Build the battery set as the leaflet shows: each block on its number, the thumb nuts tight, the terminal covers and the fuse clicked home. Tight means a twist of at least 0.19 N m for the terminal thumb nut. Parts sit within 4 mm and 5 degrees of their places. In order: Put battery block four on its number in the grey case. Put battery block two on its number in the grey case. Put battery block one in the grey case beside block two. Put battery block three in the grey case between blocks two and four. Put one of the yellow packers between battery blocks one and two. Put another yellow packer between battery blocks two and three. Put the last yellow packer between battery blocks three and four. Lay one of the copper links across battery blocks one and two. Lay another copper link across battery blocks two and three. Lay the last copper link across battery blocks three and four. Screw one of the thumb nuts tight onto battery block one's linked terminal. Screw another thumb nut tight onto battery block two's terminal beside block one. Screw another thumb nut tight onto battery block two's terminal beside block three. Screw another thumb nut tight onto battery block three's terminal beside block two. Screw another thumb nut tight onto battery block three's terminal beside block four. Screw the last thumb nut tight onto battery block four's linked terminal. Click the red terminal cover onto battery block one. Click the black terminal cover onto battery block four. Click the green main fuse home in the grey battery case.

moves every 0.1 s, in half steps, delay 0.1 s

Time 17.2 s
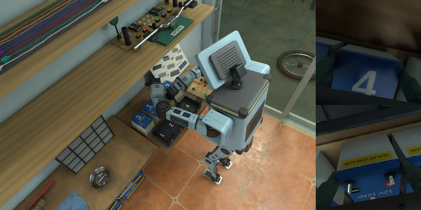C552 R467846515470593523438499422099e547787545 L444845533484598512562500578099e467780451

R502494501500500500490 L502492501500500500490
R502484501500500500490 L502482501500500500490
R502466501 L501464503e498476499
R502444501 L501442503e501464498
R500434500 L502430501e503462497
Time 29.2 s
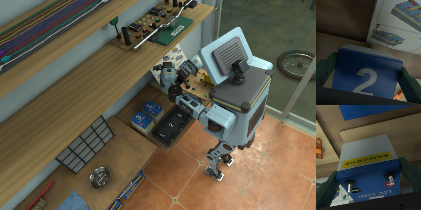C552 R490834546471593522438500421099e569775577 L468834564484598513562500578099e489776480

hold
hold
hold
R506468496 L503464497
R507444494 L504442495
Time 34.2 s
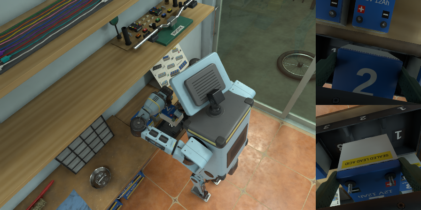C552 R488816463471593523436500423099e527760523 L466815482484598514564500577099e433759409

hold
R503508493500500500500 L503506493
R504528491 L504526491
R504542491500502500500 L506540491500502500500
R503544493 L505540493
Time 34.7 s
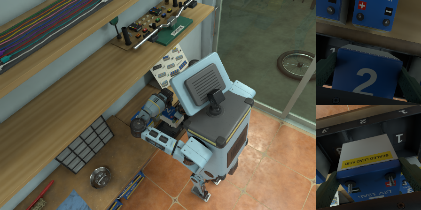C552 R488821462472593523436499423099e526763523 L466821481484598513564500577099e432762409

R503548493 L505546493
R504552495 L504548495
R503550497 L506548496e500528506
R503544499 L505542498e501524507
R503534497 L506532496e502518505
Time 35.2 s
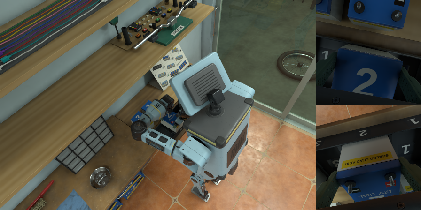C552 R488838461472593523436500423099e523773522 L466838480484598514564500577099e431771410

R503526497 L504524495e503512503
R503516497 L506512496e503508503
R503510499 L506506496e501506503
R503502497 L506498496e501500503
Le502494501
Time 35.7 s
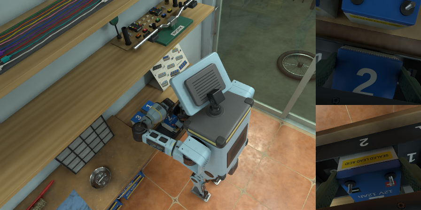C552 R489847461472593523436500423099e522779521 L466846480483598514564500577099e432777411

hold
R501490498500500500500
R500502500500500500510 L502502496500500500510
R500502500500500500505 L502502496500500500505
hold
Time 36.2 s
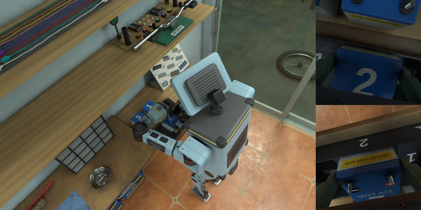C552 R488847461471593524435499424105e522779521 L467846480483597514564500577109e432776411

hold
R502496501 L500498500
R502476501 L500476500
R500452500 L499452502e499466497
R494432504 L493432506
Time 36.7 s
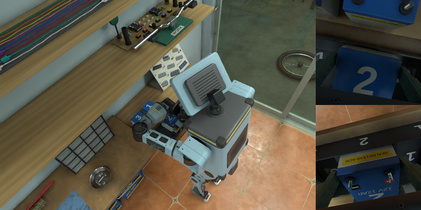C552 R489844461472593523436499424104e522778521 L466844480483598514564500577104e432776411

R484426513502500501506e511448509 L484424513500500500506
R459444533e517460516 L457444532
R434472551500498500500e521482522 L434474551
R422492563e520496521 L421492561500498500500
R421496563 L420494565
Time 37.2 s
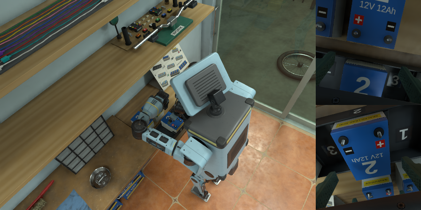C552 R478831470472593523436500423110e526769525 L456831488484598513564500577110e432769411

R421496561501498503500 L421496563
R423498562 L421500561500498500500
R423498562 L421498561
R424498560500498500500e493500495 L423498562501498503500
R439498549 L438500551
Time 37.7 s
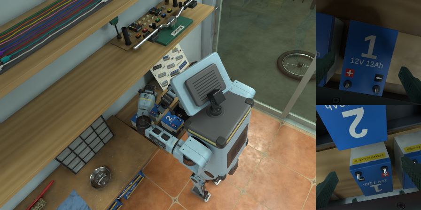C552 R457831487471593523437500422110e528771527 L434831505485598513563500578110e438772420

R458498535 L458498535
R479496515 L478496517
hold
hold
hold
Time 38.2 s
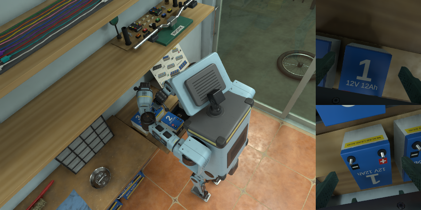C552 R449831493471593523438500422110e527771525 L426831512484598513563500578110e444775428

R502518501 L500516500500498500500
R502536501 L500534500e502510501
R500548500 L500546500
R498546499 L498544499
R500544500 L501542498
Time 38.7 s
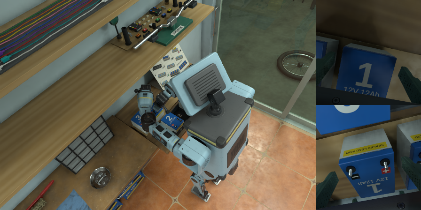C552 R449839493471593523437500422110e526775525 L426838512484598513562500579110e444777428

R500534500 L500534500
R500516500 L499516502
R502506501 L500506500
hold
R500500500500498500500
R500498500500498500460 L500498500500500500460
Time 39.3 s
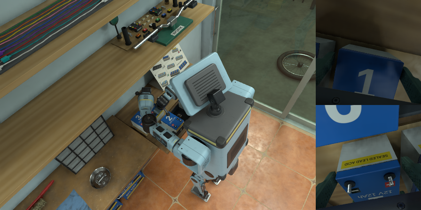C552 R449845493471593523437500422110e526779525 L426845511484598513562500579110e445781428

R500498500500500500460 L500498500500500500460
R500498500502500501460 L500498500500500500460
R499498497499500502490
R498498499499500502490e499492497
R498498499500500500490
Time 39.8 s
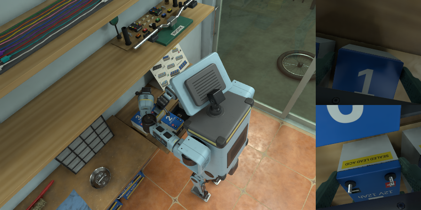C552 R449845494471593523438500422099e526779525 L426844511484598513562500579110e445781428

L501500498500500500460
L499500497500500500490
R498496499 L499498497500500500490
R498486499 L499488497500500500490
R498474499 L499474497
R499452497 L499454497
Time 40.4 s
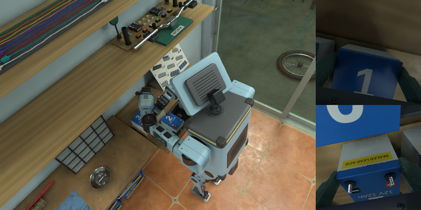C552 R449845494471593523438500421099e526778525 L426844512484598513562500579099e445781428

R500434500 L501434498
R505426498 L503434499
R506448496 L506446496
R503472497 L503470497
hold
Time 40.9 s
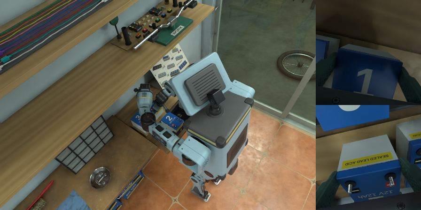C552 R449834493472593522438500421099e527773525 L426834511485598512562500579099e444776428

hold
R503488497
R504484495 L505482498
R504468495 L505466498
R504446495 L503446497
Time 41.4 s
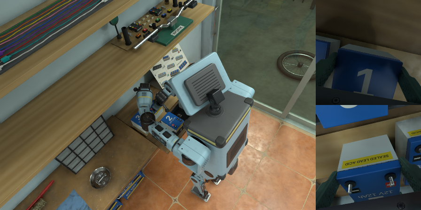C552 R449834494471593523438500421099e527773526 L426833512484598513562500579099e444776428

R506420491e505458498 L505418493e498458495
R509406482e504450495 L509404484e493448486
R522420457e496456488 L519416458e470450458
R531444428e489466480 L530442430e451460430
R538470407501502503500e481476473 L537468409e445474417
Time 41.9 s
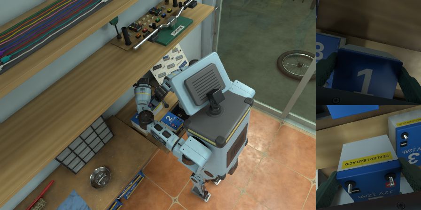C552 R451816490471593523438500422099e527763524 L428816508484598513562500578099e441766423

R540480402e473480465 L540478402500502500500e450480415
R542488401e471484460 L542486403e458484418
R544490403e467486454 L542488403e465486421
R542490403502502501500e467486448 L542486403e471488421
R542490403e466486441 L542488401498502499500e477490424
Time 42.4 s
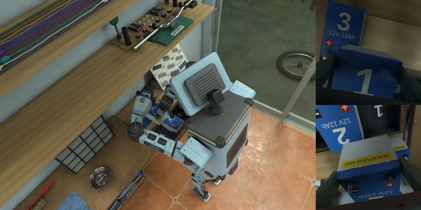C552 R460814464472593523437500422099e520759515 L438813483484598514563500578099e428762400

R541500404e467492439 L541496404e482494428
R538514412e467500439 L539510410e485502436
R529538438e472514452 L528532436e488514454
R518560466e480528470 L519556464e491526479
R508558490e486530486 L510554487e493528495
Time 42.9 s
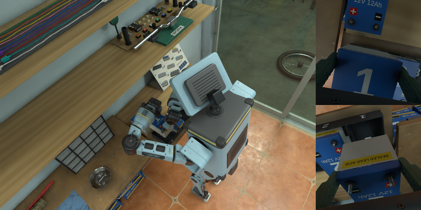C552 R469819440472593523436500423099e511760500 L447818460483598514564500577099e423763382

R504540502502502501500e492520493 L506536496498502499500e497520501
R504514502e498506495 L505508498e501504503
Re500498496 Le502496501
L506484496e502492501
Le502494501
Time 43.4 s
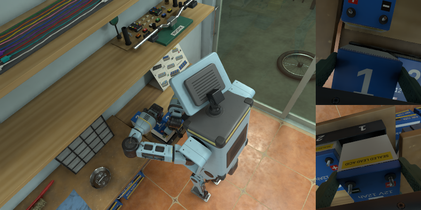C552 R470830439472593523436500423099e509766498 L447830458483598514564500577099e422769382

hold
R503492503 L503486499e502494501
R503506503 L505502498e499502502
R503524503504502502500 L507520499500502500500e498510504
R503540503e495520491 L505534498e498518504
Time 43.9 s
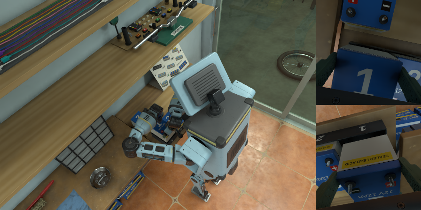C552 R470831439472593523436500423099e509767498 L447831459483598514564500577099e422770382

R501542503e495520491 L505538498e500520504
R501536503e497518492 L505532498e500516504
R501528503e497516492 L505524498e500512504
R503518503e497510492 L505514498e501508503
R503512503e499506493 L505508498e501504503
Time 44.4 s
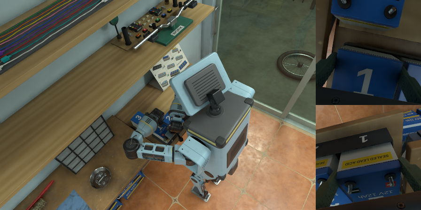C552 R470843439472593523436500423099e508774497 L447843459484598514564500577099e422776383

R501504503e498502495 L505500498e499500502
Re498496495 Le500494500
L503490497
hold
R500504504504500502510 L503502497499502497510
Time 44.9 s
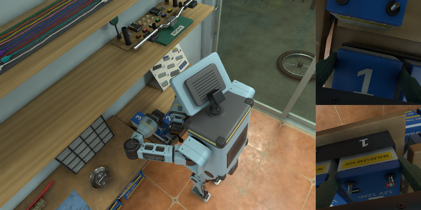C552 R470847439472593524436500423099e508775497 L447846459483598514564500577099e422777384

R500504504504500502505 L503502497499502497505
L502502496498500499500
hold
R499498502 L501498498500500500500
R500478500 L501478498
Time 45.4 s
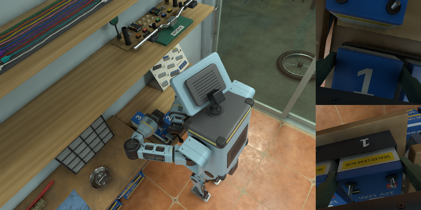C552 R470848440471592525436501424104e508775497 L448847459484598514564500577104e422778384

R500456500e503470503 L500456500
R494434504e506458507 L493434506
R485424509500500500506e509456510 L485424511500500500506
R462442525 L459442527
R433470542 L431470543e503482514
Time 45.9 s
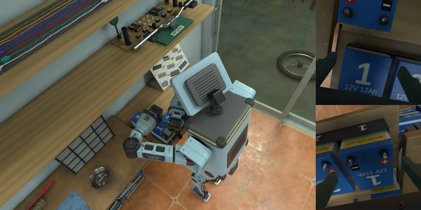C552 R467833441471592525436500423110e509768498 L445832460484598514564499576110e422771382

R419490551498498499500 L419492551500498500500
R415494554 L414496553499498502500
R417494555e501502503 L415496554499498502500
R418496553501498503500e500502496 L418498553
R419496551e496508490 L418498553502498501500
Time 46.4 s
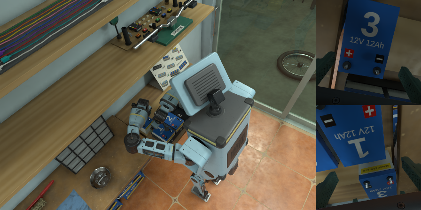C552 R446831456472593524436500423110e510768501 L423831474484598513563500577110e423770389

R421498550499498502500e493512484 L418500553
R433500542e492512484 L433500544501498503500
R451498530 L453498531
R477500514 L477500514
L491496505
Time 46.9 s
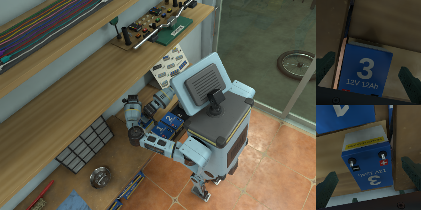C552 R429832467471593523437500422110e508771497 L406831485484598513562500578110e427773402

hold
hold
hold
R500498500500498500500
R500498500
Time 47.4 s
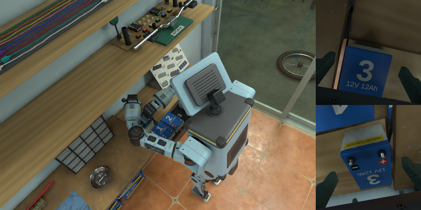C552 R429831467471593523437500422110e508771497 L405831486484598513562500578110e428773402

hold
hold
R500516500 L500514500
R502536501 L502532501
R501546503 L503546499
R499546502 L500546500
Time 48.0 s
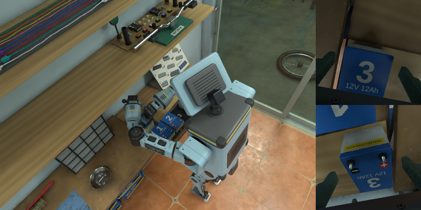C552 R429835467471593523438500422110e508773497 L406834486484598513562500578110e427775402

R500542500 L500542500
R501536498 L500532500
R500518500 L500518500
R500506500
hold
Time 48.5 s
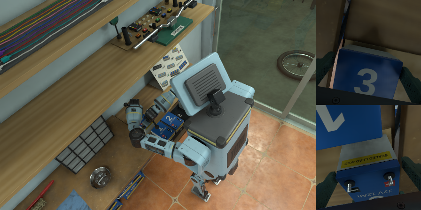C552 R429845467471593523438500422110e508779497 L406844486484598513562500578110e428780403

R500500500500500500460 L500500500500500500460
R500498500500500500460 L500500500498498499460
R500498500500500500460 L500500500500500500460
R498498499500500500460 L501500498500500500490
R498496499500500500490 L501498498500500500490
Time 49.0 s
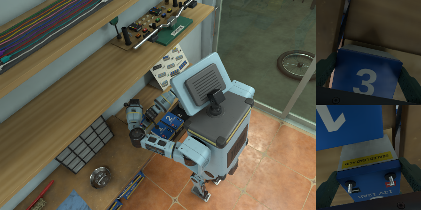C552 R429845468471593523438500422099e508779497 L406844486484598513562500579099e428780403

R498486499500500500490 L501488498500500500490
R498474499500500500490e501478503 L501474498e500480500
R500452500 L500454500
R500434500 L500434500
R504426500 L504432502
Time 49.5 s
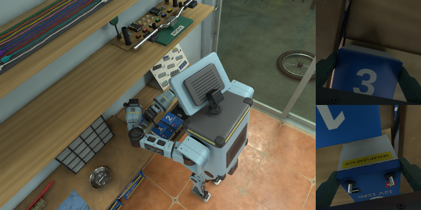C552 R428843467472594522438500421099e507777497 L405843486485598512562500579099e427778403

R508446497 L507444499
R503470497 L503468497
hold
hold
hold
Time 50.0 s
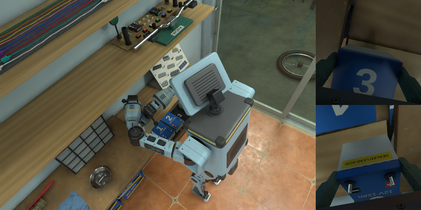C552 R428834468471593523438500421099e508773498 L405833486484598513562500579099e427774402

R507470499 L507468499
R508450497 L507448499
R510424496 L510424497
R520416493e510454508 L519414495e502458494
R546426488e518452525 L545424490e499460487
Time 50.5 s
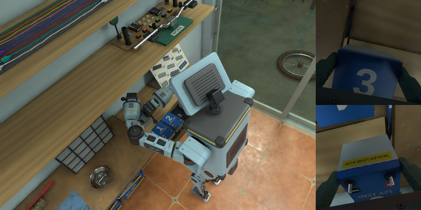C552 R429826468472593523438500422099e508769498 L406825486484598513562500579099e428770402

R574446483e525460538 L573444484e498468480
R593470477502502501500e527472541 L592468481500502500500e496478479
R598482477e527476539 L597480479e496482483
R598492477e524480536 L597488479e498486488
R598490477500502500500e522482531 L595488478e502486496
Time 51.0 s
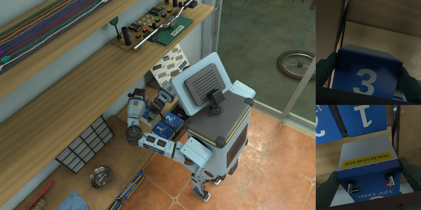C552 R447815464471593524437500422099e515760507 L424815482484598513563500578099e427763397

R598490477e521482524 L597486479500502500500e504484502
R598490477e518482518 L597486479e506484507
R597490479502502501500e516484515 L594486480500502500500e508484512
R588490480e511486509 L587486481e509484515
R569492485e507488503 L567486484500502500500e507486514
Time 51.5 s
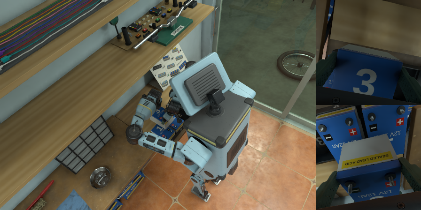C552 R472815458471593524436500423099e520757514 L450815477484598513564500577099e428761398

R546492488500502500500e504490500 L543486489e507490509
R522490494e503492499 L520486493e505492504
Re501494498 Le502492501
Re501496498
hold
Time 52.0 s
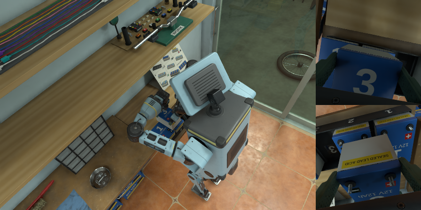C552 R482815455471593523436500423099e521755515 L460815474484598513564500577099e429759401

hold
B500496500
R504492500 B500490500
B500484500
B500478500
